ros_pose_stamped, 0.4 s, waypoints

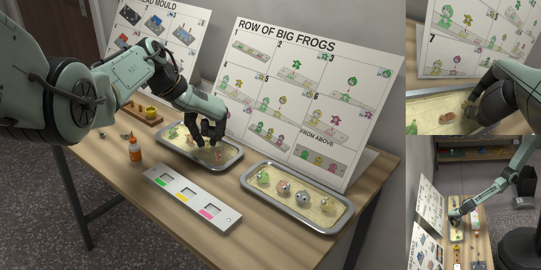R 645 321 31, 0 0 -100, 82 -58 0, 1, tips 19 41 148, 22 69 150, 8 52 80, -13 49 72. Camera 197 -237 551, 50 65 -57, 77 -63 -3
pose: {position: {x: 0.6454, y: 0.3212, z: 0.0314}, orientation: {x: 0.888, y: 0.459, z: 0.000, w: 0.001}}
gripper: {position: 0.0008}
thumb: {thumb_x: 0.0193, thumb_y: 0.0408, thumb_z: 0.1481}
index: {index_x: 0.0215, index_y: 0.0695, index_z: 0.1505}
middle: {middle_x: 0.0082, middle_y: 0.0521, middle_z: 0.0799}
ring: {ring_x: -0.0133, ring_y: 0.0489, ring_z: 0.0715}

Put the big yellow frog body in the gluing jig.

pose: {position: {x: 0.6422, y: 0.3173, z: 0.0564}, orientation: {x: 0.887, y: 0.461, z: 0.001, w: 0.000}}
gripper: {position: 0.0000}
thumb: {thumb_x: 0.0206, thumb_y: 0.0502, thumb_z: 0.1457}
index: {index_x: 0.0232, index_y: 0.0598, index_z: 0.1474}
middle: {middle_x: 0.0082, middle_y: 0.0531, middle_z: 0.0764}
ring: {ring_x: -0.0133, ring_y: 0.0496, ring_z: 0.0690}
